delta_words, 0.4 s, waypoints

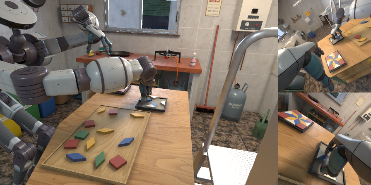R 51 413 887, 1 100 5, 28 -5 96, 11, tips 24 35 134, 26 78 135, 9 55 79. L -256 201 1145, 0 100 0, -97 0 22, 119, tips 22 14 152, 30 -130 154, 6 -130 154. Camera 445, 1 38 92, 100 -4 0

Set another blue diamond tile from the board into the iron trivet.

R down 6 away 1 tipaway 0 close 11t501509497i501491496m500500500 L right 0
